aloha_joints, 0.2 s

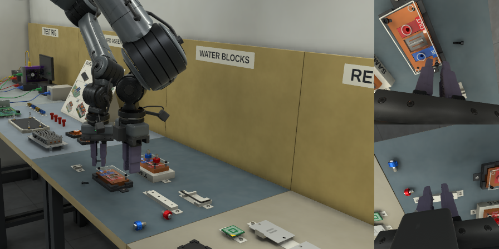R joints 18 41 -61 111 -79 -54 -40, 247 -180 120, 0 0 -100, 0 100 0, 18. L joints 62 11 -126 92 -49 -29 -134, 268 56 59, 0 0 -100, -84 55 0, 16. Torso joints 645. Base. Camera -278 -1084 505, 59 76 -25, 79 -61 3
[1.080, 0.190, -2.199, 1.613, -0.859, -0.509, -2.330, 0.17, 0.306, 0.723, -1.062, 1.940, -1.371, -0.946, -0.703, 0.19, 0.645, 0.000, 0.000, 0.000]

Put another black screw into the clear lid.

[1.040, 0.236, -2.110, 1.649, -0.932, -0.562, -2.043, 0.23, 0.366, 0.693, -1.133, 1.932, -1.392, -0.938, -0.630, 0.19, 0.646, 0.000, 0.000, 0.000]
